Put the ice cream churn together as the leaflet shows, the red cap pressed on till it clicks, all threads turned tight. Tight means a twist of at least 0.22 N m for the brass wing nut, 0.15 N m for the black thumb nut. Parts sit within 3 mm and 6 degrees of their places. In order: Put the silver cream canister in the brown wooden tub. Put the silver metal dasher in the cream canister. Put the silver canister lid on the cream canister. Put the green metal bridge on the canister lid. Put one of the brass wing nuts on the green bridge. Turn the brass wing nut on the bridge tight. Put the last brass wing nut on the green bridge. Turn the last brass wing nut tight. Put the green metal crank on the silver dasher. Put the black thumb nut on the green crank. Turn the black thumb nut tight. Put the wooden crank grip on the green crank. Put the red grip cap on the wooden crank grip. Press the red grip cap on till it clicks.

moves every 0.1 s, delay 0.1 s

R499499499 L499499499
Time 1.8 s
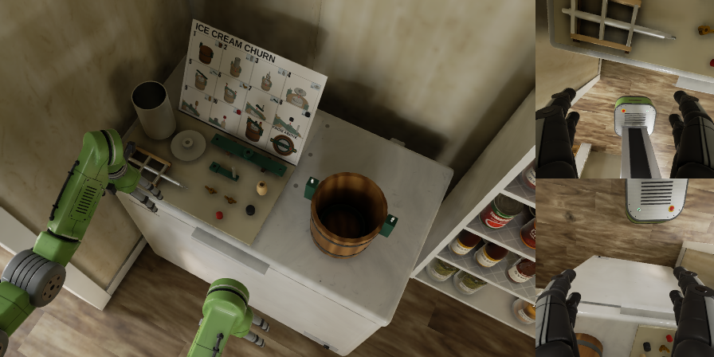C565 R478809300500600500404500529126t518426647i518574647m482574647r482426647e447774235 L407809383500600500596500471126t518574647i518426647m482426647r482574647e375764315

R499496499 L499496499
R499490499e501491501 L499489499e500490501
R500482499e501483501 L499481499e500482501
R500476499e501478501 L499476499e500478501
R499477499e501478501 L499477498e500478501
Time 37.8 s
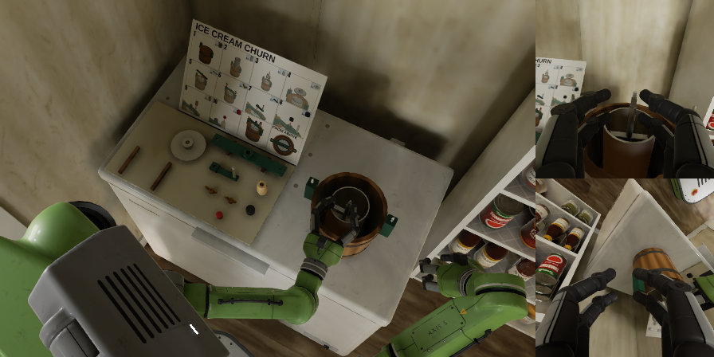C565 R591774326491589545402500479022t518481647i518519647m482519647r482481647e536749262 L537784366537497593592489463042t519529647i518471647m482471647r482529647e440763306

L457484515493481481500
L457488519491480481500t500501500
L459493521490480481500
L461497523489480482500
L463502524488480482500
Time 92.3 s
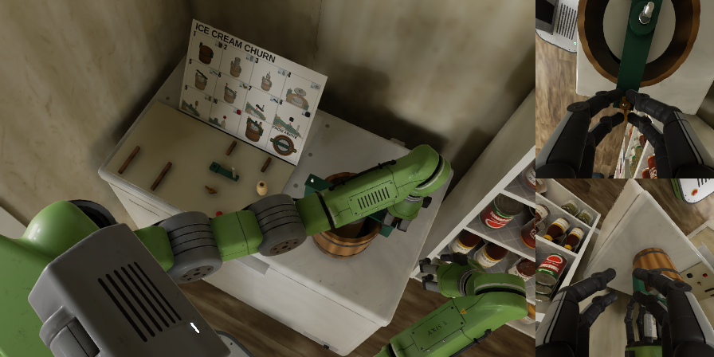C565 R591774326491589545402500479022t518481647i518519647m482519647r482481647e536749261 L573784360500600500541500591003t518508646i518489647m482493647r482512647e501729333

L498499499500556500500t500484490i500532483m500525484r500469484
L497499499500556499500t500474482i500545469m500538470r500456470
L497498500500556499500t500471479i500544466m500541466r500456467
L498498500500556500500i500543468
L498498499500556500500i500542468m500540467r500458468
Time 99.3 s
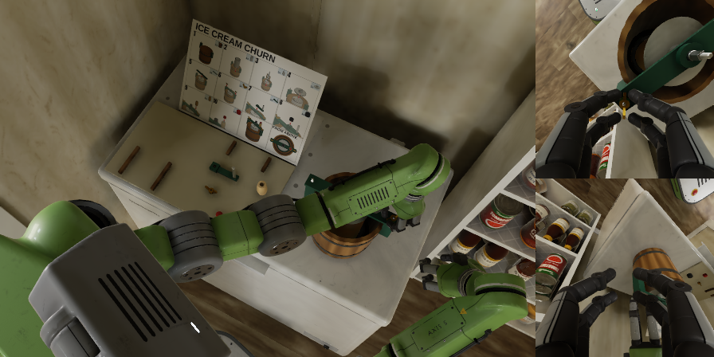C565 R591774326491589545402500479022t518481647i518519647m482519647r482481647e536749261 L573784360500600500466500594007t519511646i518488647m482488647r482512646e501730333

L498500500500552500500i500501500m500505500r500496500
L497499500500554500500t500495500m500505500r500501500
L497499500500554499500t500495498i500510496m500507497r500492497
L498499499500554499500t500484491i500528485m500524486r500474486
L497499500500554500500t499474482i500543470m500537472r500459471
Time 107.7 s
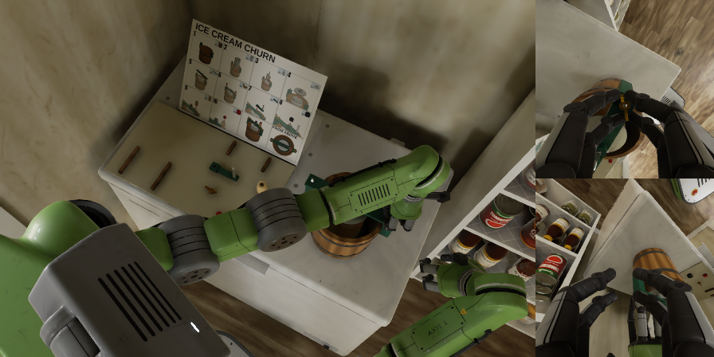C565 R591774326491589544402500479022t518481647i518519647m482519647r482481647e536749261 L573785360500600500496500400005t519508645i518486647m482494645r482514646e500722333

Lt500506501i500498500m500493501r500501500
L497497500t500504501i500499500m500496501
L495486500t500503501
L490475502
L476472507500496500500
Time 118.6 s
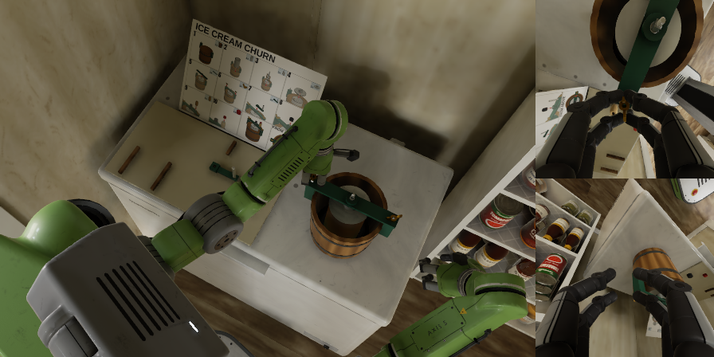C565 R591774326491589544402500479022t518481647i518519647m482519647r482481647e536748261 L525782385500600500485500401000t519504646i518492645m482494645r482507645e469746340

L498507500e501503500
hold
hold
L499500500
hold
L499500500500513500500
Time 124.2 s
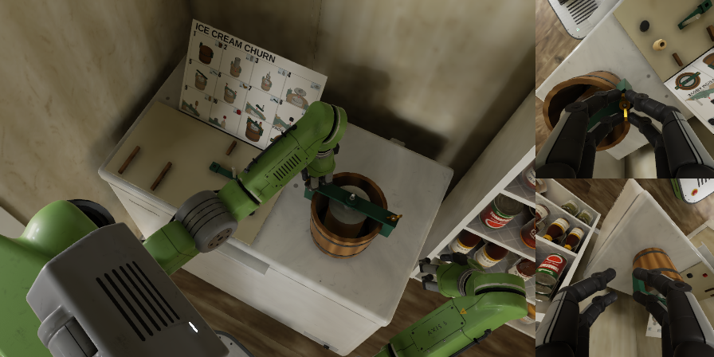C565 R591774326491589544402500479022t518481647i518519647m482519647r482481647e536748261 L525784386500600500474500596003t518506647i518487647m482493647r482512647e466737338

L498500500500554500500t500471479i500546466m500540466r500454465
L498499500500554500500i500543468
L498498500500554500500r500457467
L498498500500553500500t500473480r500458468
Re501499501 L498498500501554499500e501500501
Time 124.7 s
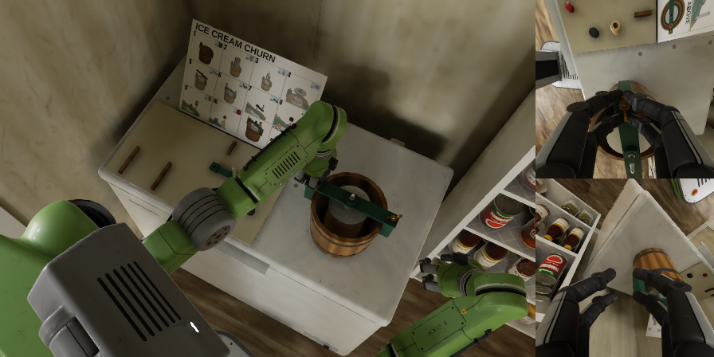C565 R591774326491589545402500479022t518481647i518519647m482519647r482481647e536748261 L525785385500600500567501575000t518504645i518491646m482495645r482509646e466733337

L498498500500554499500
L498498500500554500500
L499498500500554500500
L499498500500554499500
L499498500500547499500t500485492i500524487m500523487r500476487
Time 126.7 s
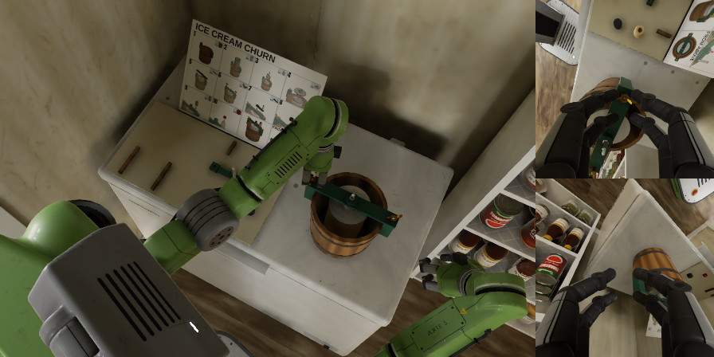C565 R591774326491589544402500479022t518481647i518519647m482519647r482481647e535748261 L525779386500600501503499600015t519516647i518484647m482485646r482515646e467738338

L499502500500440500500e502502502
L499504499500439500500
L498504499500452500500e501504501
Re503504502 L498502500500476500500e500500501
hold
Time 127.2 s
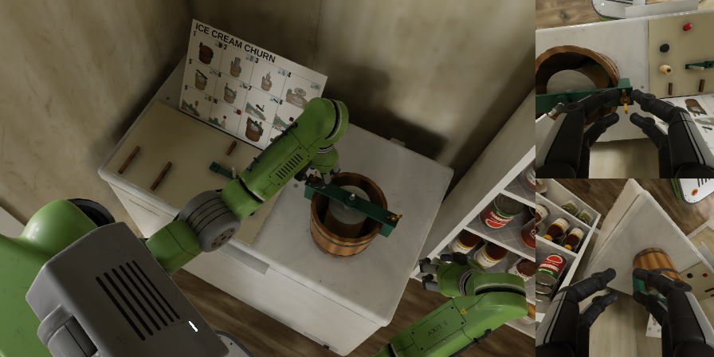C565 R591774326491589544402500479022t518481647i518519647m482519647r482481647e535747261 L525780386500600500415500552015t519516647i518484647m482485646r482515646e468740339

hold
L499498499
L499503499500499499500t500495500i500505500m500504500r500496500
L499509499500495499500
L499511499500507500500t500495500i500505500m500504500r500495500
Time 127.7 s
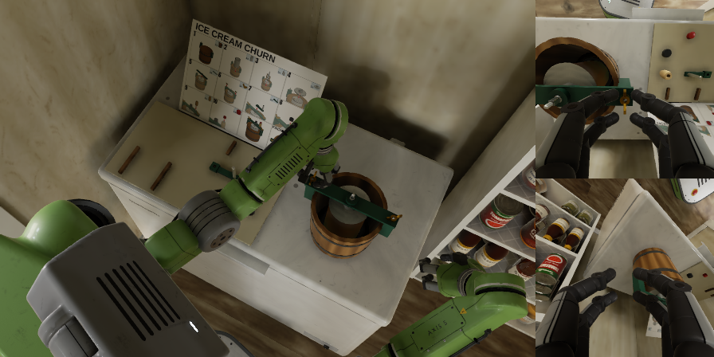C565 R591774326491589544402500479022t518481647i518519647m482519647r482481647e536748261 L525781386500600500412500547014t519515647i518485647m482485646r482515646e467740339

L499506499500531500500t500495500i500505500m500504500r500495500
L498501499500548500500t500495500i500505500m500504500r500495500
L498499499500554499500t500495500i500501500m500504500r500499500
L499500499500555500500m500505500r500501499
L499500499500555500500t500500499i500500499m500505500
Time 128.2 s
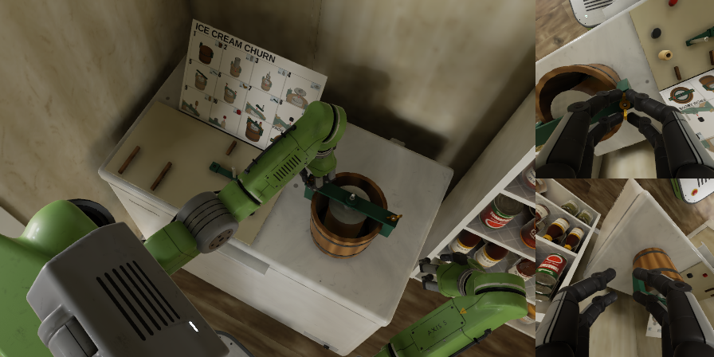C565 R591774326491589544402500479022t518481647i518519647m482519647r482481647e536748261 L525784386500600500451500587002t519507647i518490647m482491646r482511647e467740338

L499500499500555500500t500493497i500514495m500509496r500487495
L498500500501555499500t500481489i500531482m500524484r500468483
L499499500501555499500t500470480i500543469m500537470r500456470
Re501501501 L499499500500555500500t500468477i500545465m500540466r500456467e500486500
L499498500500555500500i500544466m500540467r500458468e501491501
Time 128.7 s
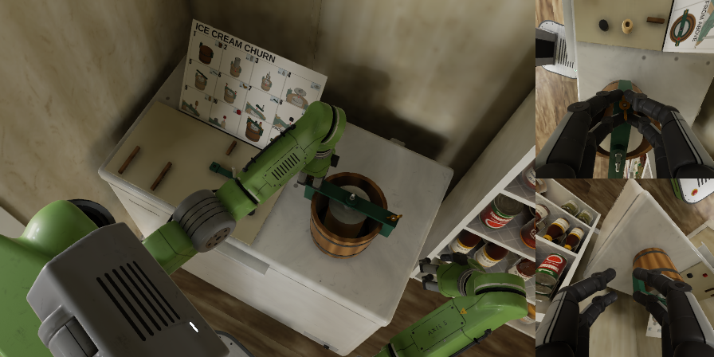C565 R591774326491589544402500479022t518481647i518519647m482519647r482481647e536748261 L525784385500600500548500588000t519505646i518491646m482495645r482509646e466735337

L498498500500555499500t499470479r500458469
L498498500501555499500e500500501
L499498500501555500500
L499498500500555500500e502499501
Re500496500 L499498500500555499500e501502502
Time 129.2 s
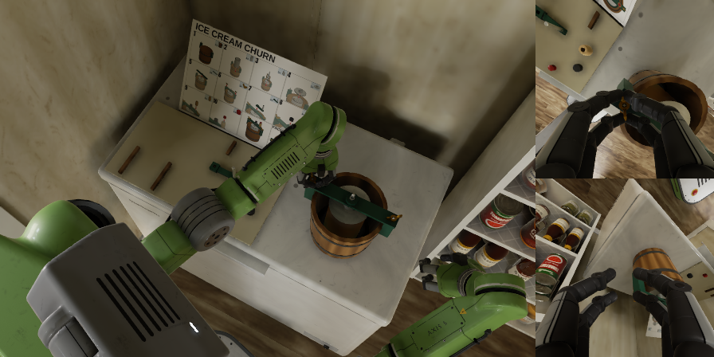C565 R591774326491589544402500479022t518481647i518519647m482519647r482481647e536749261 L525785385500600500600500506000t518504645i518491646m482495645r482508646e465732337

L499498500500548499500t500484491i500526486m500523486r500476487
L499498500500536500500t501500500i500501500m500501500r500499500
L499495500500515500500t500501500i500499500m500499500r500501500
L499491500500492500500t500501500i500499500m500499500r500501500
L499487500500470499500t500501499i500499499m500499499r500501499
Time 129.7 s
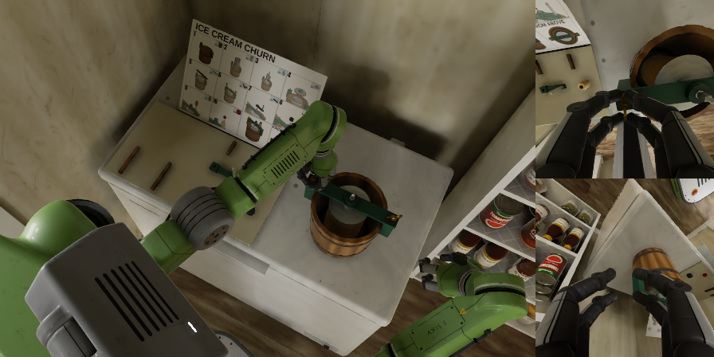C565 R591774326491589545402500479022t518481647i518519647m482519647r482481647e536748261 L525784385500600500579500439001t519506646i518489647m482493646r482510647e465731337

L499486500500452500500t500501499i500498499m500499499r500502499
L498490499500442500500t500508500i500494500m500493500r500506500
L498494499500439500500i500495501r500505501
L498498499500439500500t500507501m500494501
L499498500500439500500i500499500
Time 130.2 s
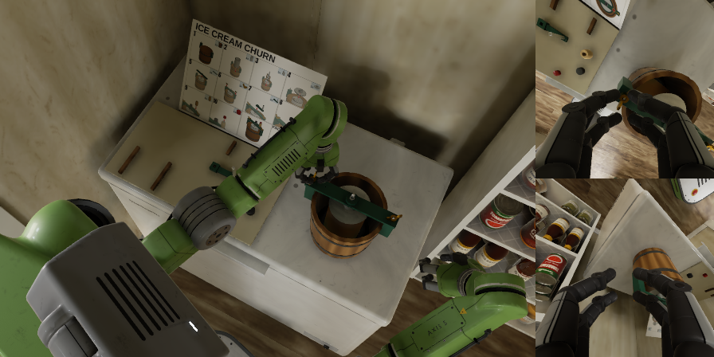C565 R591774326491589545402500479022t518481647i518519647m482519647r482481647e536748261 L525779385501600500598499519012t519513646i518485647m482488646r482514646e466733338

L499499500499439500500r500501500
L499499500499439500500m500499500
L499500499500439500500e503504503
Re501500501 L498500499500439500500e501498500
L498500499499440500500
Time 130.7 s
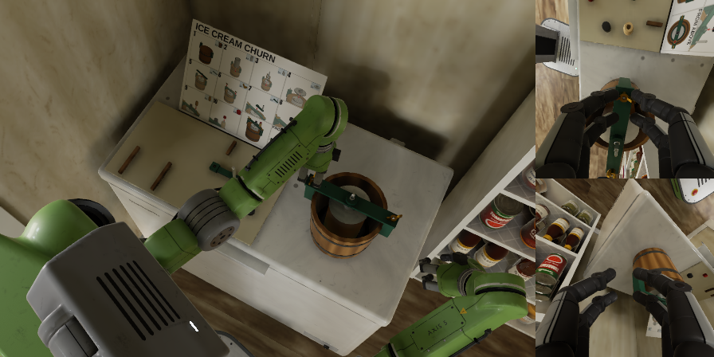C565 R591774326491589544402500479022t518481647i518519647m482519647r482481647e536748261 L525778386501600500525500597015t519516647i518484647m482485646r482516646e467738339

Re501502501 L498500499499440500500e502501502
L499501500500439500500e503501501
L499504500500439500500e502503501
L499509500500453500500t500495500i500505500m500504500r500495500e501505501
L499513499500479500500e499507500
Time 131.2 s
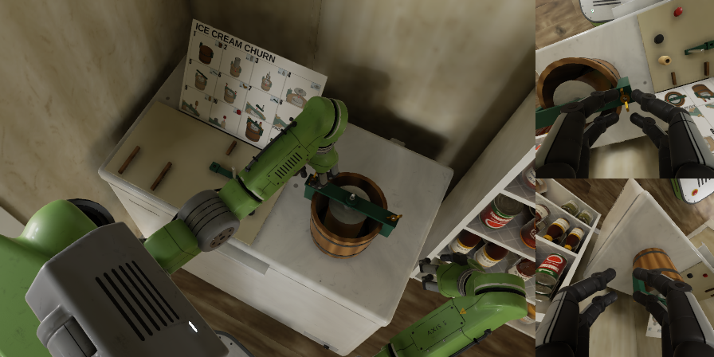C565 R591774326491589544402500479022t518481647i518519647m482519647r482481647e536749261 L525780386500600500419500558015t519516647i518484647m482484646r482516646e467740338

Re501497500 L498513499500511500500t500495500i500505500m500504500e499507500
Re500498500 L498506499500539500500t500495500i500505500m500505500r500495500e499499500
L498501499500555500500t500495500i500505500r500495500
L498500499500560500500t500495500i500501500m500505500r500499500
L499500499500561500500t500496500m500505500
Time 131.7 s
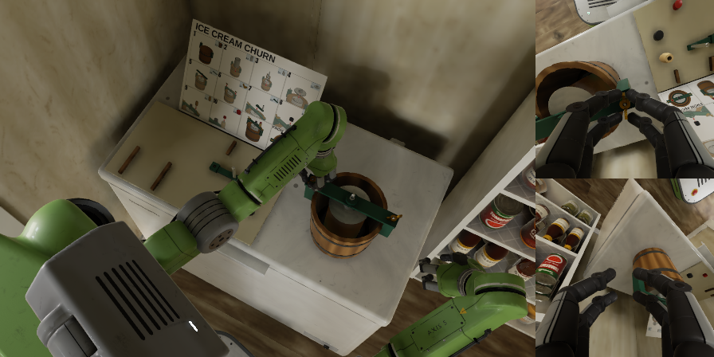C565 R591774326491589544402500479022t518481647i518519647m482519647r482481647e536749261 L525784386500600500446500584003t519508647i518489647m482490646r482511647e467740338

L499500499500561500500t500499499i500503499m500502500r500498499
L499500499500561499500t500488494i500522490m500516492r500478490
L499500500500561499500t500477485i500538475m500531478r500462476
L499499500501561500500t500469478i500546463m500541466r500454464
L499499500501561500500i500545464r500456465
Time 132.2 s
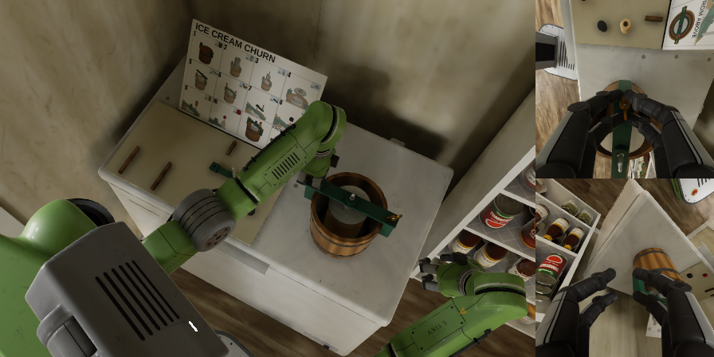C565 R591774326491589544402500479022t518481647i518519647m482519647r482481647e536749261 L525784385500600500552500585000t519505646i518491647m482494646r482509646e466735337

L499498500500561499500i500544465r500457466e500497501
L498498500500561499500r500458467
L499498500501561500500e500499500
Re500496500 L499498500501561500500e502502501
L499498500500553500500t500484491i500526486m500523486r500476486
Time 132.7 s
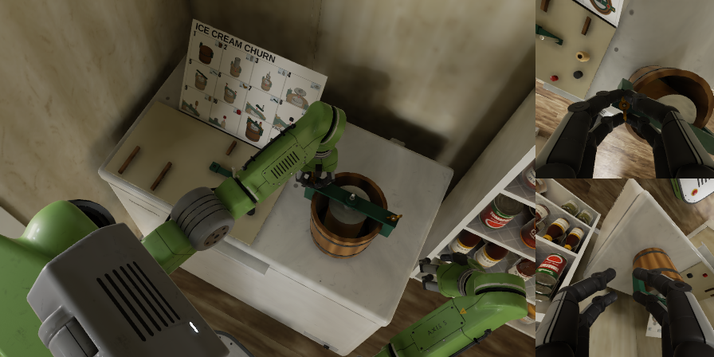C565 R591774326491589545402500479022t518481647i518519647m482519647r482481647e536749261 L525785385500600500599500490000t519504645i518491646m482495645r482508646e465732337

L499498500500538499500t500501500i500501500m500501500r500499500
Re501499501 L499496500500516499500i500499500m500499500r500501500e501501502
L499491500500492500500t500501500i500499500m500499500r500501500
L499487500500470500500t500501499i500499499m500499499r500501499
L499486500500452500500t500501499i500498499m500499499r500502499
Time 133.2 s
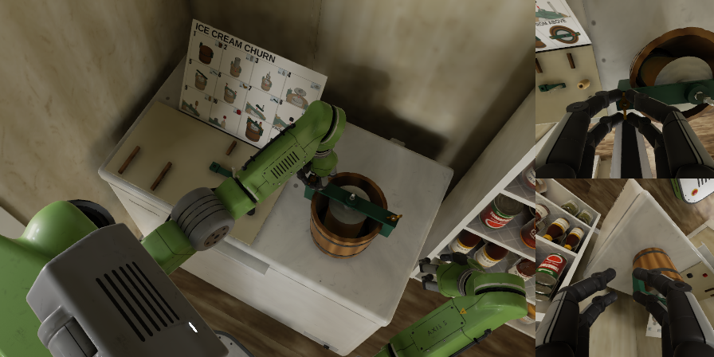C565 R591774326491589545402500479022t518481647i518519647m482519647r482481647e536748261 L525782386500600500586500449002t519507646i518489647m482491647r482510647e466732337

L498490499500442500500t500508500i500494500m500493500r500506500
L498493499500439500500
L499497499499439500500m500494501
L499499500499439500500i500499500
L499500500500439500500t499501501
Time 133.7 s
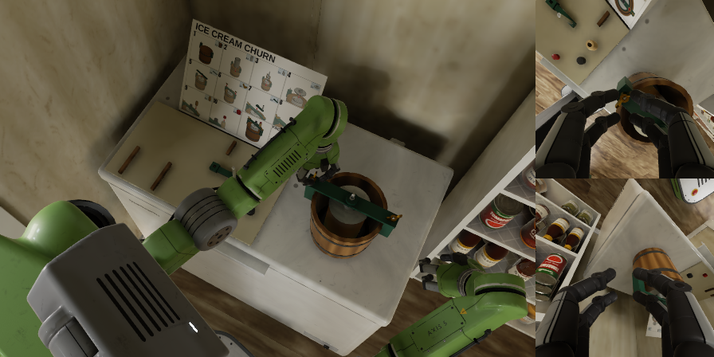C565 R591774326491589545402500479022t518481647i518519647m482519647r482481647e536748261 L525779385501600500591499540014t519515646i518484647m482486646r482515646e467736338

L499500499500439500500m500499500e502505502
L499499499500440500500e502499501
L498499499500440500500e501498501
L498500499499439500500e502500502
L498500499499439500500e502500502
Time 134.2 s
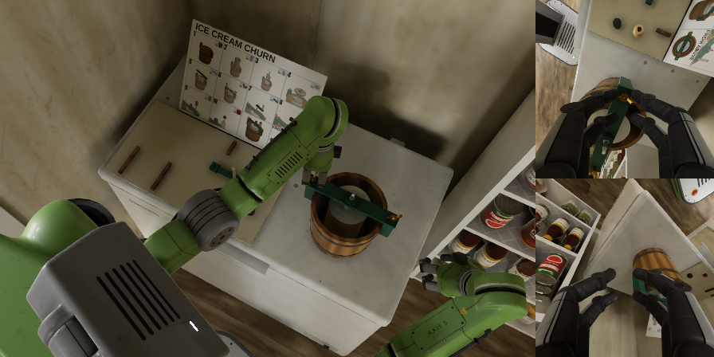C565 R591774326491589544402500479022t518481647i518519647m482519647r482481647e535748261 L525779386500600500504500600015t518516647i518484647m482484646r482516646e467738338

L499502500500439500500e501501501
L499504500500439500500
L499504499500452500500e502505501
L498502500500476500500e502501501
L498500499
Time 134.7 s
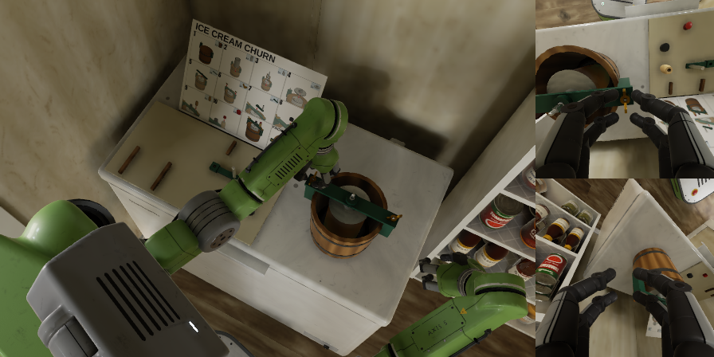C565 R591774326491589544402500479022t518481647i518519647m482519647r482481647e535747261 L525780386500600500413500549015t518516647i518484647m482484646r482516646e468740338

hold
hold
hold
L499507500500499500500t500496500i500503500m500502500r500498500
L498514500500502500500t500494500i500505500m500505500r500496500
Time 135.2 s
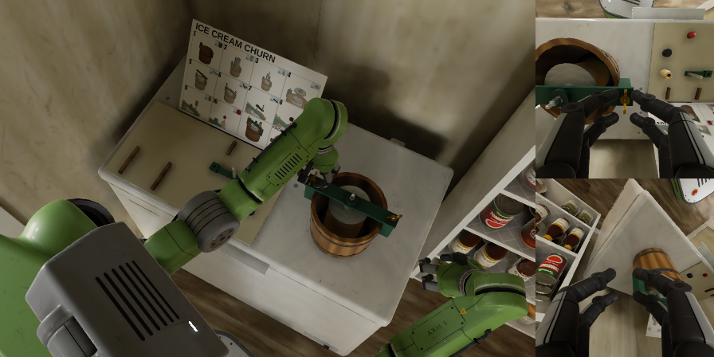C565 R591774326491589544402500479022t518481647i518519647m482519647r482481647e535747261 L525781385500600500412500548015t518516647i518484647m482484646r482516646e467740338

L498511500500522500500i500505500r500496500
L498504500500542500500t500494500i500505500m500505500r500495500
L499500499500552500500t500494500i500505500m500505500r500495500
L498499499500554500500i500501500m500505500r500501500
L498499499500554500500i500500499m500505500r500501500
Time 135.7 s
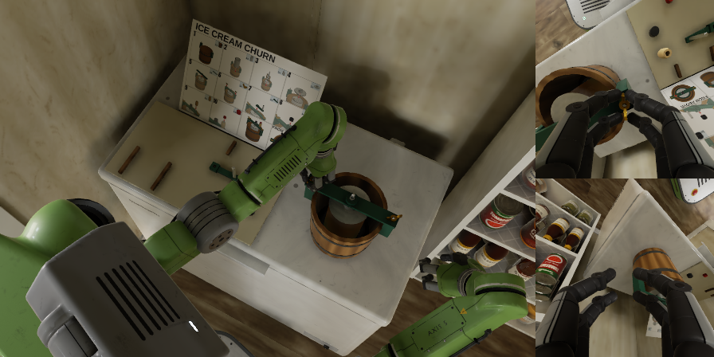C565 R591774326491589545402500479022t518481647i518519647m482519647r482481647e535747261 L525785386500600500464500593002t518506647i518489648m482492647r482511647e467739338

L498500500500554499500t500498499i500504498m500501499r500497499
L499500500500554499500t500487493i500524489m500517491r500478490
L498499500500554500500t501475484i500539476m500532477r500463477
L498499499500555500500t501468477i500546465m500541467r500456467
L498499500500555500500i500544466r500458468
